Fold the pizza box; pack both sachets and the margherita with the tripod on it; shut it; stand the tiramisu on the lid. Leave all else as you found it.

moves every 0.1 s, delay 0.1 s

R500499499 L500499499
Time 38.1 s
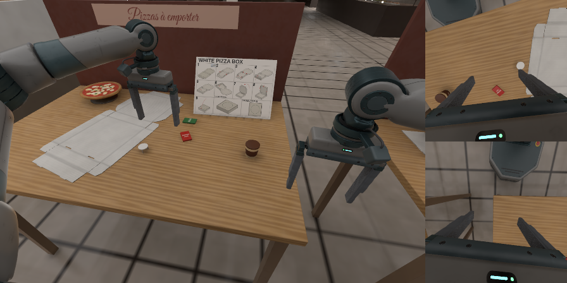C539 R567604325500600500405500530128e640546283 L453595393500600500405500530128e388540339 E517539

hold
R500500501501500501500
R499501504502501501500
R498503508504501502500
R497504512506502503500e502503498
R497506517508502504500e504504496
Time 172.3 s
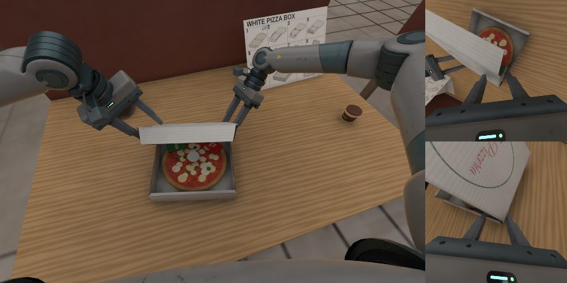C555 R514645367456581462470527591058e602558340 L456610335530593523425538446056e358565295 E494554

R502496500 L500530482
R506486500e503488500 L500529485
R513469500501501500503 L500527487
R518454498501501499509 L500525489
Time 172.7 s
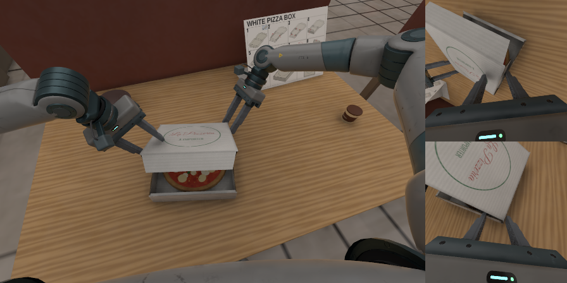C555 R515643367456582462470526592057e602556339 L456622329530593522425538446056e356572290 E494554

R514450488503501497500 L500523491
R504455476505502494508 L500522493
R489470463507503490500 L500520495
R478483455508504488508e489455500 L499517496
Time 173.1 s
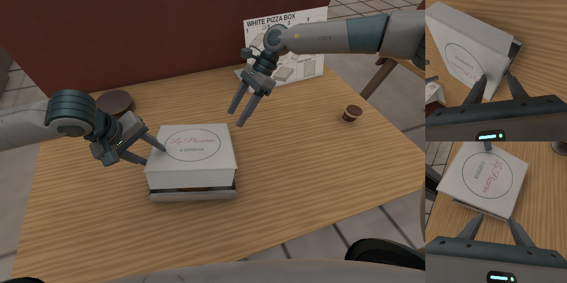C555 R519627362460585467473523593074e610544335 L456630326530593522425538446056e355577288 E494554

R472492450509505487500e475455505 L499514498
R471494449510505487508e463453507 L499510498
R471495448510505487500 L500506499
R471494448510505487509
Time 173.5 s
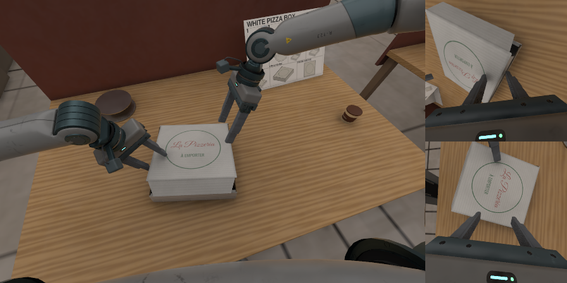C555 R509624344473594480482515597090e604527336 L456636326530593522425538446056e355581286 E494554

R471494448510505486500 L500500499
R472494448510505486508
R472497448510505487500e410458496
R474502451509505488500e408469492
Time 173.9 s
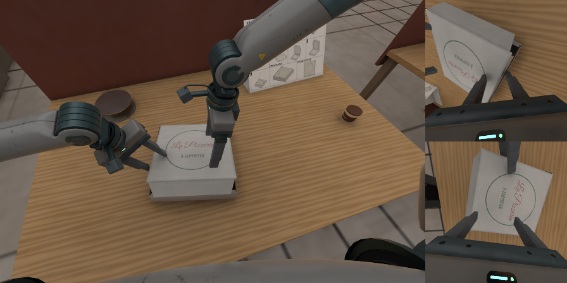C555 R498622325489599495490504599107e579508338 L456636326530593522425538446056e355581285 E494554

R481521463506504491500e422494498 L501499499
R489537478503503495500e443518505
R497534490501502498500e470523508
hold
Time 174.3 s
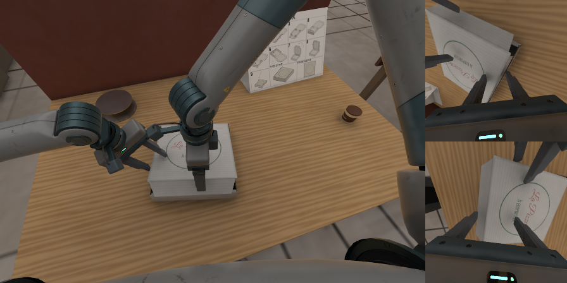C555 R492630314500600503494497600107e550503337 L456636326530593522425538446056e356581286 E494554

hold
R501499498
hold
hold
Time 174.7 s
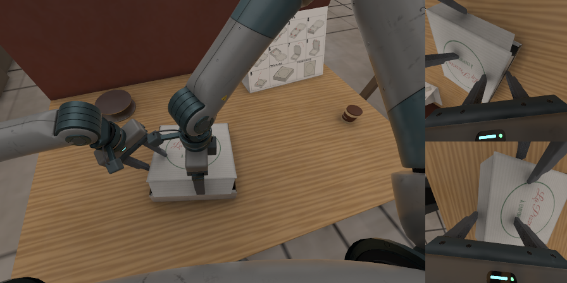C555 R491632313500600503495497600107e546506337 L456636326530593522425538446056e355581286 E494554

hold
R501500500
R501500500 L501500500
R501500500
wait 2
R502501498501500500500 L498479507500501501500
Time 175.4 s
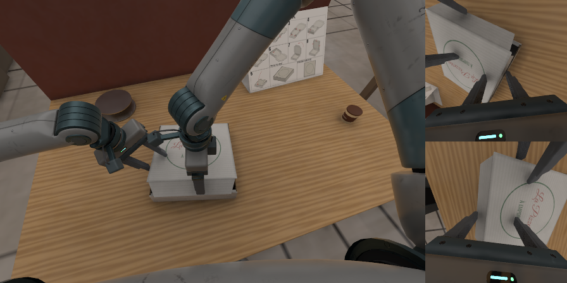C555 R491633313500600503495497600107e546506337 L456636326530593522425538446056e356581286 E494554

R503503496 L496463517499504503508
R503502496501500500500 L505467532498510507500e519473536
L517487544496515510506
L527503552496519512500
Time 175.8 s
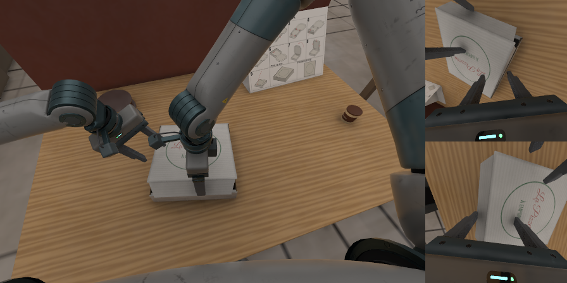C555 R492633313500600504495496600107e546506338 L456627332528594520421534449064e358575291 E494554

L529508555496520513507
R501500499 L529508555496520514500
L528508554496520514505
L528509554497520513500
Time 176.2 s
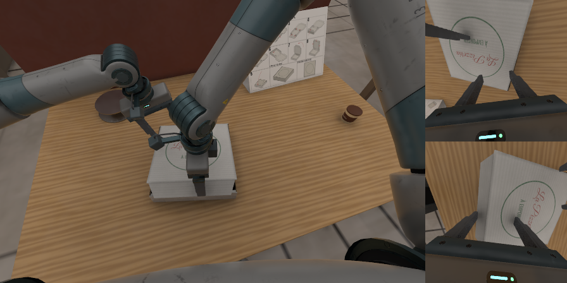C555 R492634312500600504495496600107e545506337 L464629349519598509408521466077e377572312 E494554

L529512553497519512500
L531521548498514509500
L532531539499509506500e561506523
L526545523501505503500
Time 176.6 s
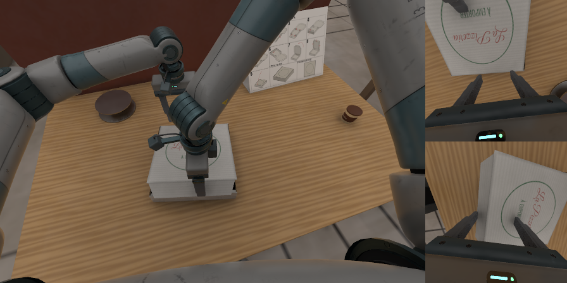C555 R492634312500600504495496600107e545506337 L475634371503600499400503491082e401569326 E494554

L517551507502502502503
R500501501502500500500 L507540495
R499502503504500501500 L502520489
R500503505505500501500 L501505490
